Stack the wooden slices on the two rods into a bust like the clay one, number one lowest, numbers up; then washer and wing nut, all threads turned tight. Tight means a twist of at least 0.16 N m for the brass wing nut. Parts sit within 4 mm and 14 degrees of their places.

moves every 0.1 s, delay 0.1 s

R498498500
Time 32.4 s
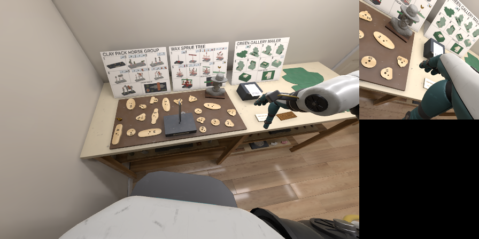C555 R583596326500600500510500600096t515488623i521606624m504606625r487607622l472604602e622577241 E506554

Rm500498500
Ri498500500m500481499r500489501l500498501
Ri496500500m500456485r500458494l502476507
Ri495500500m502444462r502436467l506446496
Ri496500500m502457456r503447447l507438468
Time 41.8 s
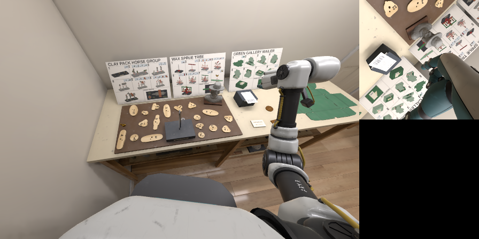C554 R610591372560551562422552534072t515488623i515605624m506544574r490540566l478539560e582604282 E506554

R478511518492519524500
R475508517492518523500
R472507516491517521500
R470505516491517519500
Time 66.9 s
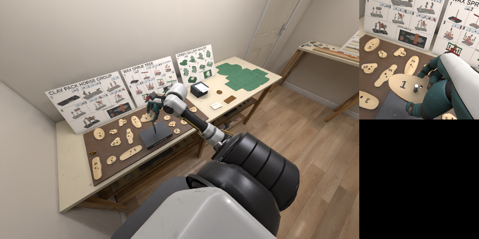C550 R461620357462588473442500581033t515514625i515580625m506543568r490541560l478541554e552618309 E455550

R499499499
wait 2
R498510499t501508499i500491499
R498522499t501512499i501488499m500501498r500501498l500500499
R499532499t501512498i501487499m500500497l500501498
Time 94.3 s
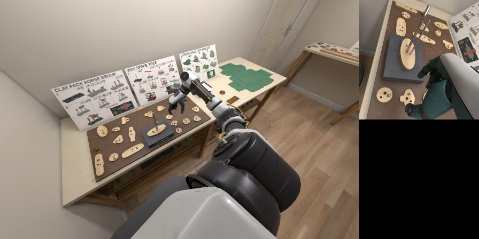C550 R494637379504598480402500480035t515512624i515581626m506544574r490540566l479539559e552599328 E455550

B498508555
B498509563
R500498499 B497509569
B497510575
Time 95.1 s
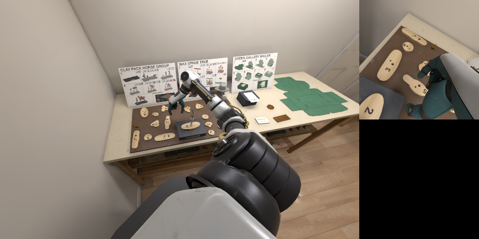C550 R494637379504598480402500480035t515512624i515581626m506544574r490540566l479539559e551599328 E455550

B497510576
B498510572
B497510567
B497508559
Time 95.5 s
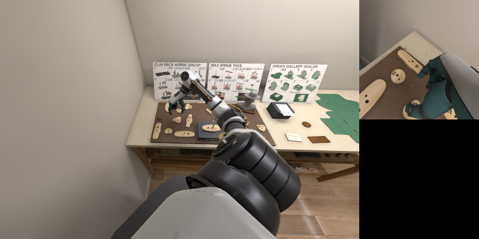C550 R495637379504598480402500480035t515512624i515581626m506544574r490540566l479539559e555599328 E455550

B498507551
B499506541
B499505532
B499503520
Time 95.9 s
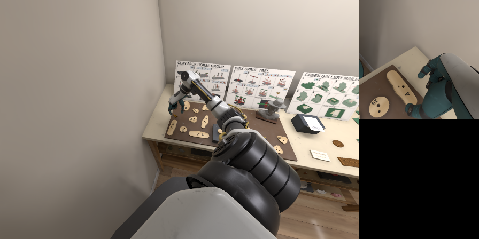C550 R495637379504598480402500480035t515512624i515581626m506544574r490540566l479539559e555599328 E455550

B500501510
hold
hold
hold
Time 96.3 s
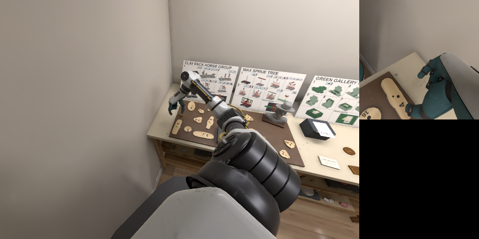C550 R495637379504598480402500480035t515512624i515581626m506544574r490540566l479539559e555599328 E455550

hold
R507501496502495500500
R516505494503490501500
R525509492504485501500
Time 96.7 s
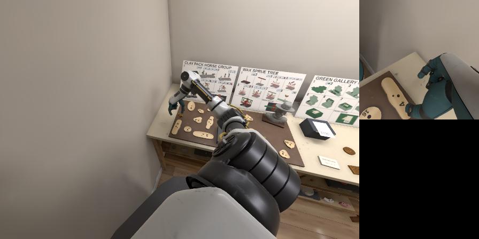C550 R495638379504598481402500478035t515512624i515581626m506544574r490540566l479539559e555598328 E455550

R530510490505482502500
R531511487505480502500
R530510485504480502500
R528509484503480502500
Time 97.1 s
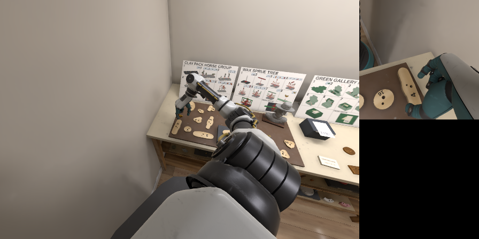C550 R506642376506599489410500456035t515512624i515581626m506544574r490540566l479539559e564595326 E455550

R527508485502480502500
R525507485502480502500
R524507485502480502500
R524506484502480502500
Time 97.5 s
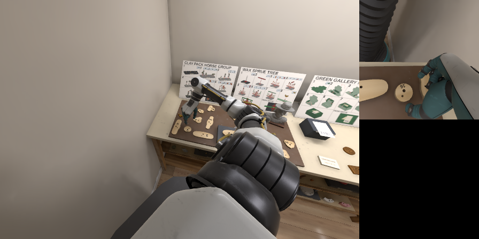C550 R519647370505600495428500430035t515512624i515581626m506544574r490540566l479539559e572589324 E455550

R524506484501480502500
R524506484501480502500
R523506485501480502500
R523507485501480501500
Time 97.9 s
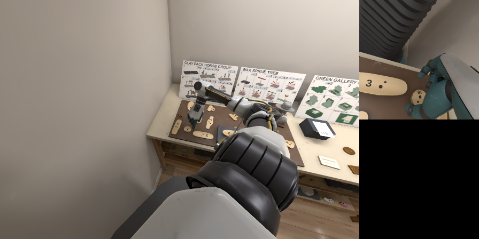C550 R527650365502600498447500415035t515512624i515581626m506544574r490540566l479539559e577585323 E455550

R521508485501481501500
R517509487501484501500
R512509490500488501500
R506506494
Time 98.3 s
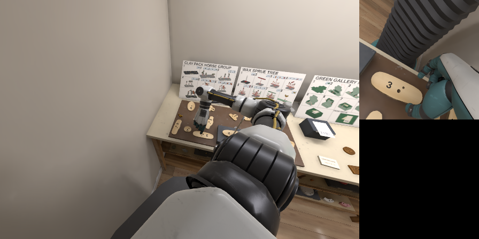C550 R536654359500600501473501404035t515512624i515581626m506544574r490540566l479539559e581581321 E455550

R502502498500498500500
hold
R499498499500500500500
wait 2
R501509498
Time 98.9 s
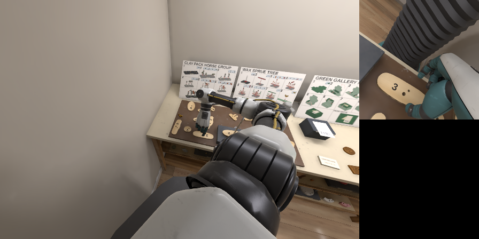C550 R537656358500600500476500403035t515512624i515581626m506544574r490540566l479539559e581582321 E455550

R503520498500499500500
R502523497
R501518498
R500514499
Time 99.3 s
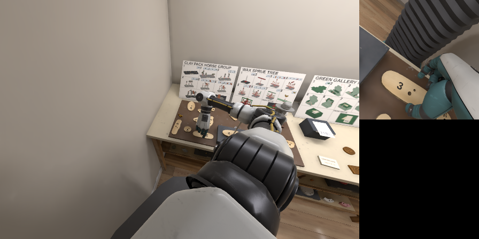C550 R538662358499600500477500403035t515512624i515581626m506544574r490540566l479539559e579589318 E455550

R499511499
R499506499
hold
R499500499
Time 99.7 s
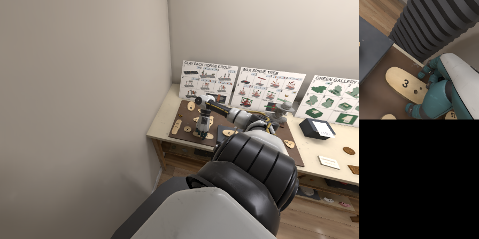C550 R538667358500600500477500403035t515512624i515582626m506544574r490540566l479539559e576594317 E455550

hold
Ri499500500
Rt500506500i500495500
hold
Ri500495500
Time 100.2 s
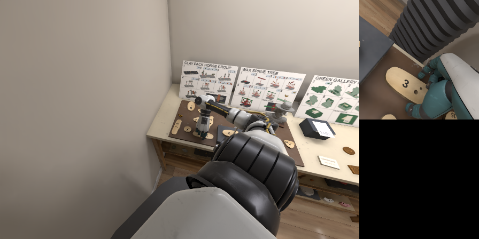C550 R538667357500600500477500403031t515516624i515581626m506544574r490540566l479539559e576595317 E455550

Rt500504500
Ri500495500
Rt500504500i500495500
Rt500504500i500495500
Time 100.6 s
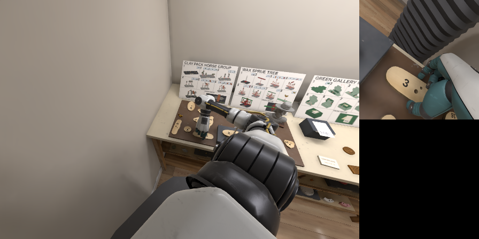C550 R538667358500600500477500403029t515518624i515580626m506544574r490540566l479539559e576595317 E455550

Rt500504500
Rt500504500i500495500
Rt500505500i500494500
Rt500500499
Rt500504499i501494499
Rt500508498i501490498m500500497r500500498l500500498
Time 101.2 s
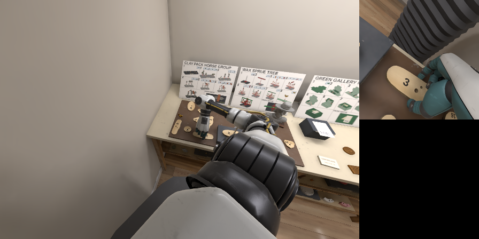C550 R538667358500600500477500403026t515520624i514578626m506544574r490540566l479539559e576595317 E455550

Rt501512498i502487498r500500497
R499495500m500500497l501500497
R499487500m500500497r500500497
R496478503500504500500m500500497r500500497l501501498
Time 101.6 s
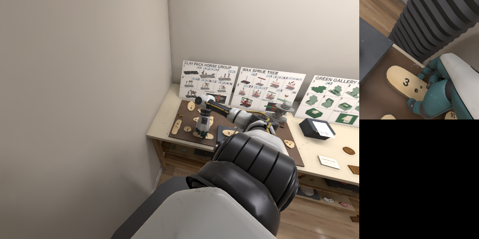C550 R538665357500600500477500403024t515521624i515577625m506544571r490540563l479539557e577593317 E455550

R491471507500510500500m500500497l501500498
R487469511500515500500m500500497r500500497l500500498
R485470514500518500500
R483472517500520500500m500500497r500501497l500500498
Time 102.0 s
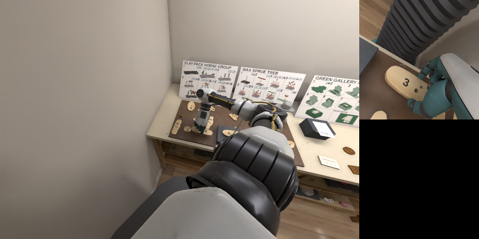C550 R534654362500600500460500408024t515521624i516577625m506544567r490540560l479540554e580582322 E455550

R483475517500520500500
R483476517500520500500m500500497r500501498l500501498
R483476517500520500500
R482477517501520500500m500501498r500501498
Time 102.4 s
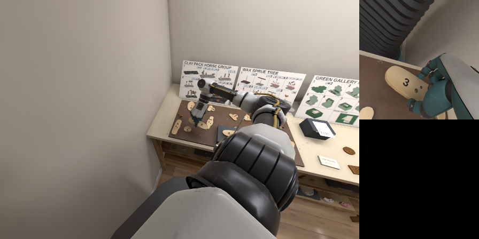C550 R528646368500600499439500421024t515521624i516577625m506544564r490541558l479540552e580578324 E455550

R481477518501520500500
R481478518501520500500r499501499l500501499
R481479519500519501500
R480479519500519501500
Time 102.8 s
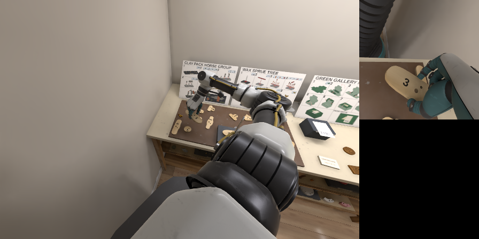C550 R520637377500600500418500443025t515521624i516577625m506545563r490542556l478542551e578575326 E455550

R479480520500520500500
R479480521501520500500
R477480522501520500500
R476480524501520500500
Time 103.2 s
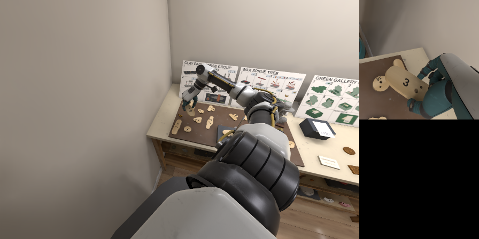C550 R513630384500600500407500464025t515521624i516577625m506545563r490542556l478542551e576577328 E455550

R474481526500520500500
R472481528501520500500
R469482530501520500500t502511498i500489498r500501500
R470484529501518500500
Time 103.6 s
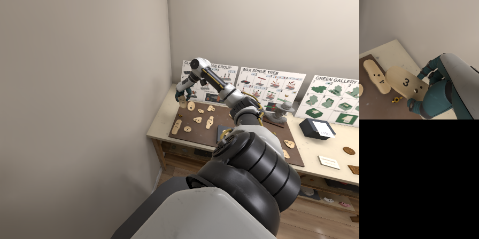C550 R503623395500600500400500491025t515521624i516577625m506545563r490542556l478542551e565586330 E455550

R475488523501514500500
R484492515501509499500
R493496506
hold
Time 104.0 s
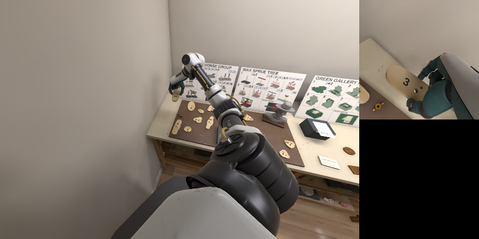C550 R494619404500600500400500509025t516521624i514576625m506545563r490543556l478542551e549592334 E455550

hold
hold
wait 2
R499498498
R499497497t500512498
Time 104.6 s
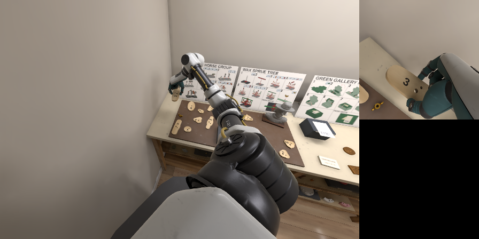C550 R494619404500600500400500509025t516521624i514576625m506545563r490543556l478542551e549592334 E455550

hold
R500498498
hold
hold
hold
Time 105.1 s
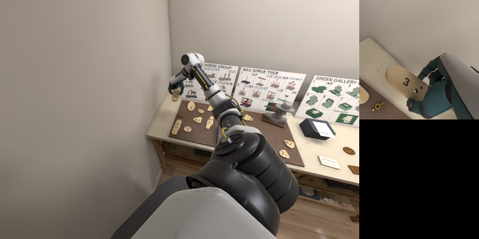C550 R494619404500600500400500509025t516521624i514577625m506545563r490543556l478542551e549592334 E455550

B499499494
Rt499511498i502489499 B497497483
B495495470
B493494458
